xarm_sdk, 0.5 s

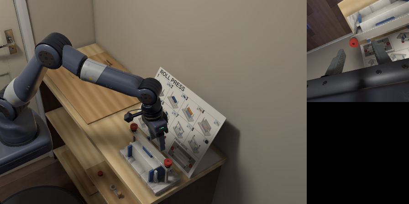R 403 -493 240, 10 -14 -99, 20 97 -11, 60. Base. Camera -165 -1126 1122, 50 59 -63, 78 -62 4
arm.set_servo_cartesian([403.2, -492.8, 240.2, -173.4, 7.3, 169.4])
arm.set_gripper_position(465)
base.move(0.0, 0.0, 0.0)

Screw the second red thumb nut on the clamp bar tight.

finish()
